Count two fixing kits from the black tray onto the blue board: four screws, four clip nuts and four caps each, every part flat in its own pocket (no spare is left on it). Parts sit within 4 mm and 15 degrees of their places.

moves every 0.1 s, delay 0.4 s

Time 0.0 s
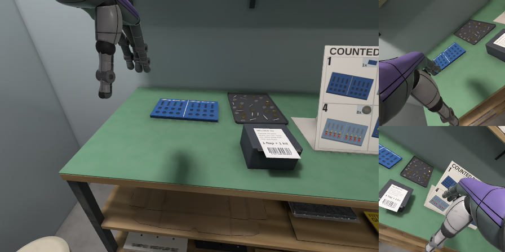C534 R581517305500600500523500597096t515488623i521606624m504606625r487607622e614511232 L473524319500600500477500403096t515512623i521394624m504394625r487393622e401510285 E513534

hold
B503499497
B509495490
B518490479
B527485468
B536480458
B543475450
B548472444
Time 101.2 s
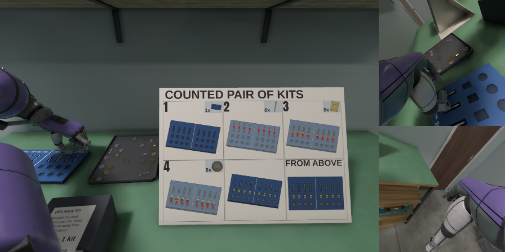C526 R604534191512598512569483570096t515488623i521606624m504606625r487607622e555533113 L410586368513599502402514489011t517472607i517435608m507457571r490459563e409509308 E545527

L533502493498470503500
L526503494498475502500
L517505495498483502500
L509504497499491501500
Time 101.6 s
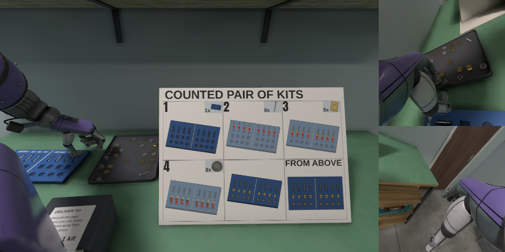C526 R604534191512598512569483570096t515488623i521606624m504606625r487607622e555533113 L425584364506600504418507443012t518472606i517434608m507457574r490460566e417489300 E545527

hold
L501500500
hold
L500501500
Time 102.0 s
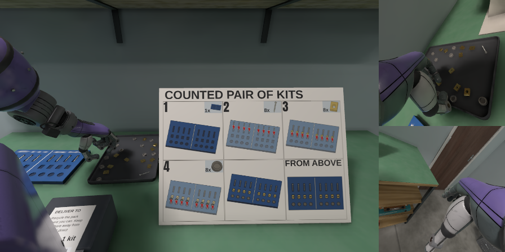C526 R604534191512598512569483570096t515488623i521606624m504606625r487607622e555533113 L433586362502600503436503423012t518472606i517434608m507457574r490460566e420484296 E545527

L504509497
L509519493
L508521493
L503516497500499500500
L501509499
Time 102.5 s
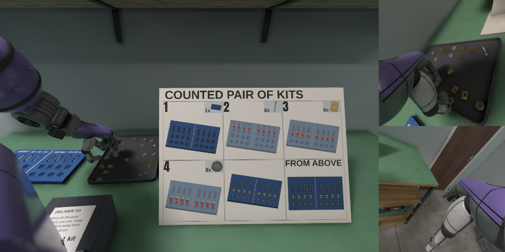C526 R604534191512598512569483570096t515488623i521606624m504606625r487607622e555533113 L433586362502600503436504423012t518472606i517434608m507457574r490460566e418485296 E545527

L500504500
hold
Lt499500501
hold
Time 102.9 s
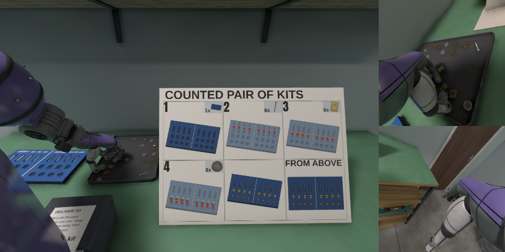C526 R604534191512598512569483570096t515488623i521606624m504606625r487607622e555533113 L436594360502600503437504422012t518472606i517434608m507457574r490460566e413489296 E545527

hold
L499502501
L499503501
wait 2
Lt499496500i500505500
hold
Li501505500
Lt500497500i501505500
L499502500i500505500
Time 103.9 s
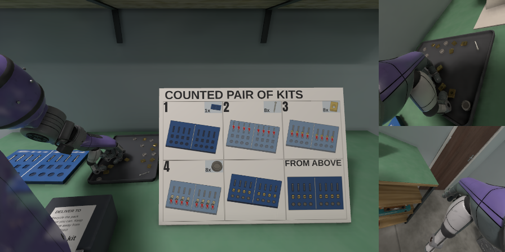C526 R604534191512598512569483570096t515488623i521606624m504606625r487607622e555533113 L436594360502600503437504422011t518472606i517434608m507457574r490460566e413489296 E545527

Lt500497500i500505500
Lt500497500i500505500
Lt500497500i500505500
Lt501500500i500501500
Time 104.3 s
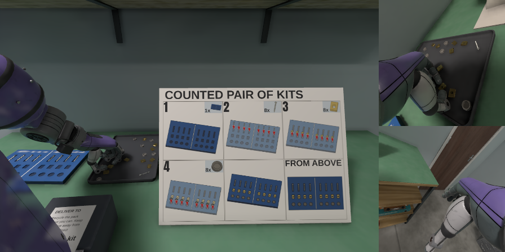C526 R604534191512598512569483570096t515488623i521606624m504606625r487607622e555533113 L436594360502600503437504422005t517468606i518440608m507457574r490460566e413489296 E545527

Lt501498498i501502498m500500498r500500498
L500501500m500500497r500500497
L500496500t500496499i500504499m500500497r500500497
L500490500i500504499m500500497r500500497
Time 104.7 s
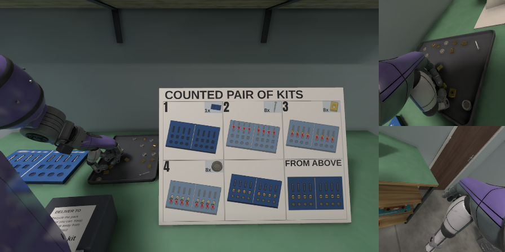C526 R604534191512598512569483570096t515488623i521606624m504606625r487607622e555533113 L436594360502600503437504422001t517467606i518444608m507457574r490460566e413489296 E545527

L500484500m500500497r500500497
L500484500
L500492500t501496498i501504498m500500497r500499497
L500498500
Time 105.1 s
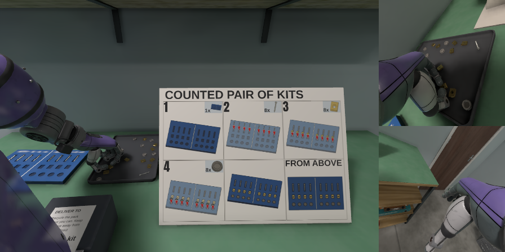C526 R604534191512598512569483570096t515488623i521606624m504606625r487607622e555533113 L435592360502600503437504422000t518466606i519444608m507457570r490460562e415488296 E545527

Lm500500497
Lm500499498r500499499
L497497500499498500500
L489490500499492500500
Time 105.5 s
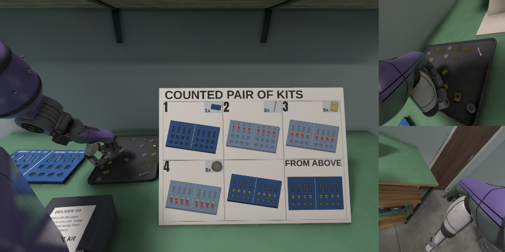C526 R604534191512598512569483570096t515488623i521606624m504606625r487607622e555533113 L436588360502600503437504422000t518466606i519444608m507457567r490459558e417485295 E545527

L478485499500483500500
L465485498500472500500
L454487497500464500500
L450491498500461500500
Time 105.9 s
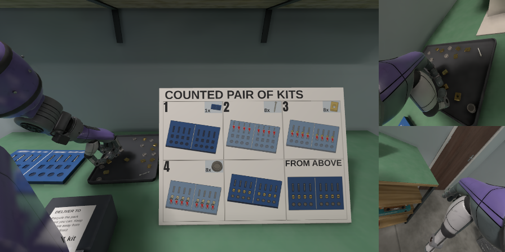C526 R604534191512598512569483570096t515488623i521606624m504606625r487607622e555533113 L433586360502600502441503419001t518466606i519444608m507456565r490458558e419483294 E545527

L450494498500460500500
L451496497500461501500
L450497497500461501500
L451499498499462501500
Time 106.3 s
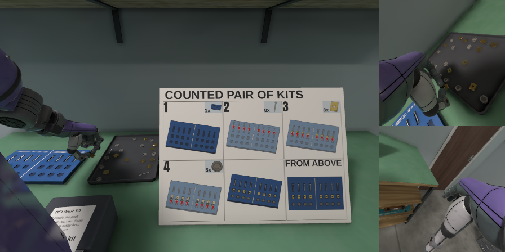C526 R604534191512598512569483570096t515488623i521606624m504606625r487607622e555533113 L415580359501600503486503401001t518466606i519444608m507456565r490458558e416479285 E545527

L451500499499461501500
L451501499500461501500
L450502499500460501500
L450503499500460501500
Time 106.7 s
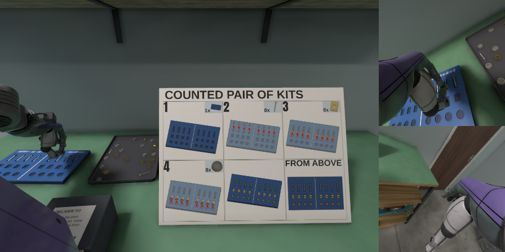C526 R604534191512598512569482570096t515488623i521606624m504606625r487607622e555533113 L394579358499600503543503410001t518466606i519444608m507456565r490458558e408483278 E545527

L450505499500460501500
L450508499500460501500
L456511499500465501500
L469513500499475501500
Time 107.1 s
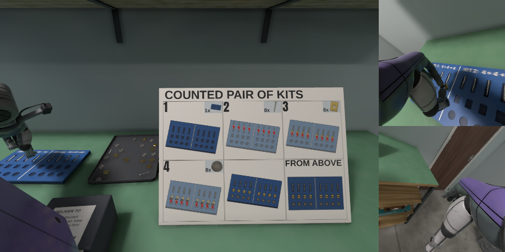C526 R604534191512598512569483570096t515488623i521606624m504606625r487607622e555533113 L376580357498600502582502443001t518466606i519444608m507456565r490458558e407487285 E545527

L481512500499485501500
L492507500
L498502500
L500500500500500501500
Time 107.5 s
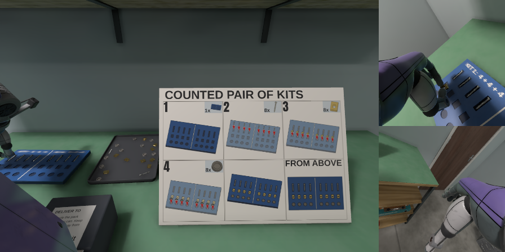C526 R604534191512598512569483570096t515488623i521606624m504606625r487607622e555533113 L356584356498600500600502493001t518466606i519444608m507456565r490458558e405497295 E545527

hold
hold
L500507499
L500513498
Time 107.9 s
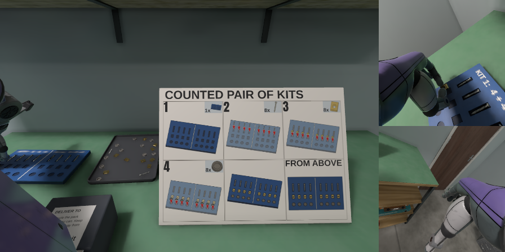C526 R604534191512598512569483570096t515488623i521606624m504606625r487607622e555533113 L353586356497600499600503502001t518466606i519444608m507456565r490458558e404500297 E545527

L500513499501500500500
L500508500
L500504500
hold
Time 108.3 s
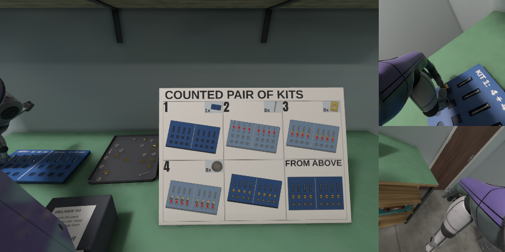C526 R604534191512598512569483570096t515488623i521606624m504606625r487607622e555533113 L353588356497600499600503502001t518466606i519444608m507456565r490458558e404501298 E545527

hold
hold
L501500499
hold
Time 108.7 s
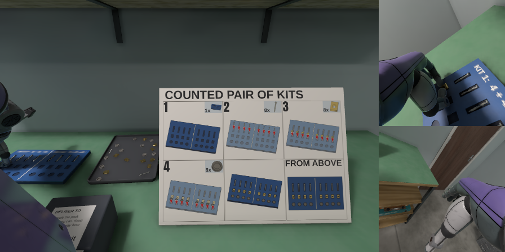C526 R604534191512598512569483570096t515488623i521606624m504606625r487607622e555533113 L353591356497600500600503503001t518466606i519444608m507456565r490458558e404502298 E545527

hold
hold
Lt500498499i500502499
L500500500499500500500t500501500i500501500
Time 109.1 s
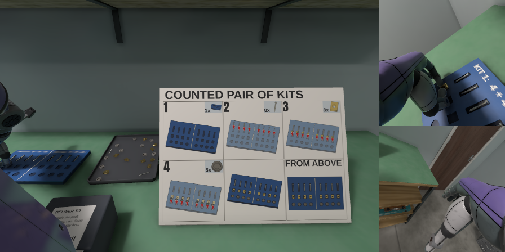C526 R604534191512598512569483570096t515488623i521606624m504606625r487607622e555533113 L353591355497600500600503503001t518466606i519444608m507456565r490458558e404502298 E545527

Li500499500
L500499500t500502500i500498500
L500495500t500503500i500497500
L501490500t500506500i499491500m500501504r500501503
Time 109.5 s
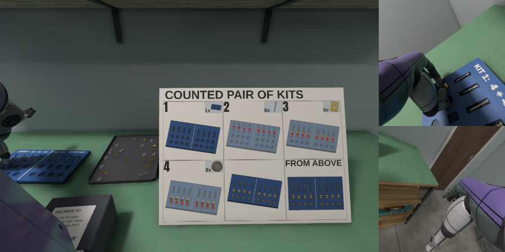C526 R604534191512598512569483570096t515488623i521606624m504606625r487607622e555533113 L353591355497600499600503502001t518466606i519444608m507456565r490458558e404502298 E545527

L508486501500501501500t500504500m500500506r500501505
L517483503500503501500t499502500m499500506r500501506
L533483506500507501500m499500505r500501505
L547485509500510502500
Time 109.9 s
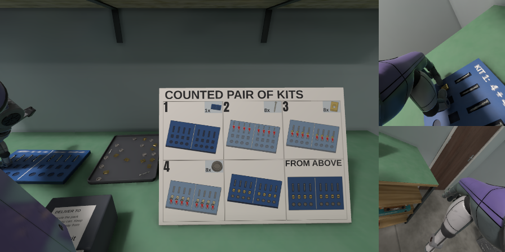C526 R604534191512598512569483570096t515488623i521606624m504606625r487607622e555533113 L353589355497600499600503502007t518470606i519440608m507456566r490458558e405501297 E545527

L555489510500510502500m500500502
L557493510500511502500r500500501
L556496510500511502500m500500501
L557497510500511502500e520488506
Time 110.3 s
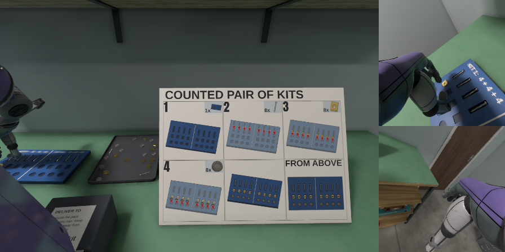C526 R604534191512598512569483570096t515488623i521606624m504606625r487607622e555533113 L366582358494600500600506493011t517472606i518434608m506456573r490460565e410493296 E545527

L557499510501511501500e513495506
L557501511501511501500e505502506
L556502511501511502500e506504510
L556504510500511502500e513503514
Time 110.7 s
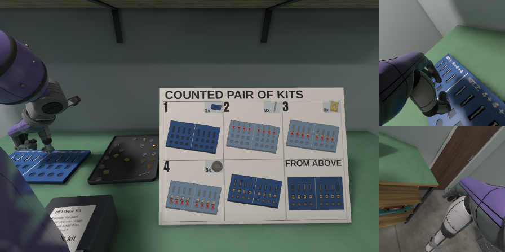C526 R604534191512598512569483570096t515488623i521606624m504606625r487607622e555533113 L394579363490599502596511475011t517472606i518434608m506456574r490460566e418486297 E545527

L555507510500511502500
L552510509501511501500
L538513506501508500500
L523513504501504500500
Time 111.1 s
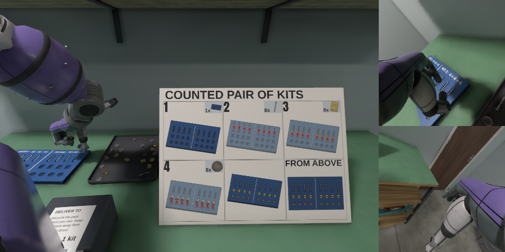C526 R604534191512598512569483570096t515488623i521606624m504606625r487607622e555533113 L418580367487599505590514460011t517472606i518434608m506456574r490460566e422487302 E545527

L510509502500502500500
L503503501
hold
hold
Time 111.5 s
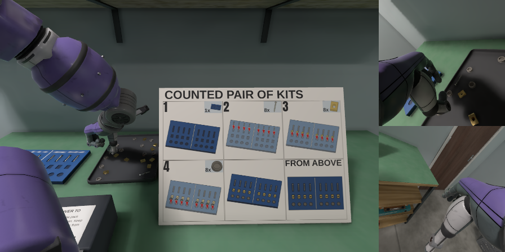C526 R604534191512598512569483570096t515488623i521606624m504606625r487607622e555533113 L433586370486599507586516451011t517472606i518434608m506456574r490460566e428491309 E545527

L502510507496514494500
L504520513493526490500e478509495
L503520510495520492500
L501515504
L501508500
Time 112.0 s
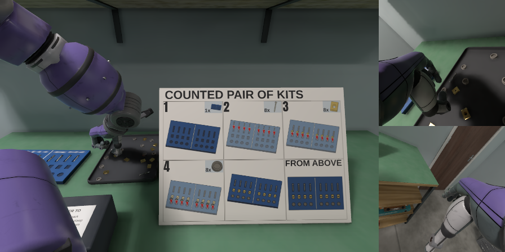C526 R604534191512598512569483570096t515488623i521606624m504606625r487607622e555533113 L433586371487599507584514448011t517472606i518434608m506456574r490460566e426492309 E545527

hold
Li499500500
Lt500501501
Lt501498501i500503500
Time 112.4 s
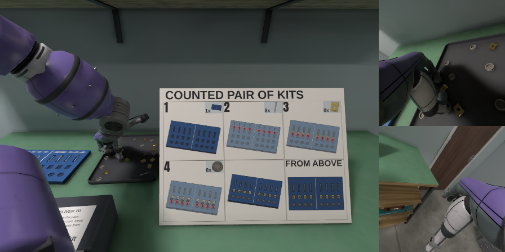C526 R604534191512598512569483570096t515488623i521606624m504606625r487607622e555533113 L435594374497600502571504430011t517472606i518434608m506456574r490460566e422495309 E545527

Lt500496500i500505500
hold
Lt500496500i500505500
Li500505500
hold
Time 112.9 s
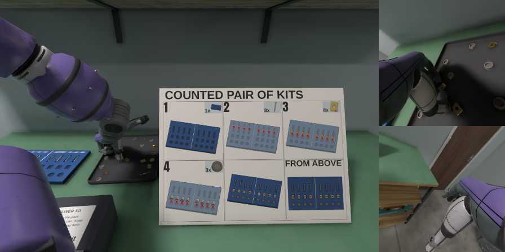C526 R604534191512598512569483570096t515488623i521606624m504606625r487607622e555533113 L435594374498600503571503430009t517470606i518436608m506457574r490460566e422495309 E545527

L500501500t500498500i500505500
Lt500497500i500505500
Lt501500500i500503500
Lt501500499i501502499
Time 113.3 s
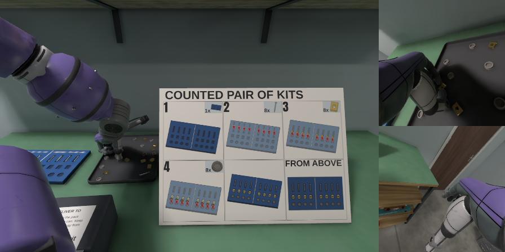C526 R604534191512598512569483570096t515488623i521606624m504606625r487607622e555533113 L435594374498600503571504430003t517467606i518441608m506457574r490460566e422495309 E545527

L500501500t501498498i501503498m500500497r500500497
L500496500
L500491500t500496499i500504499m500500497r500500497
L500485500m500500497r500500497
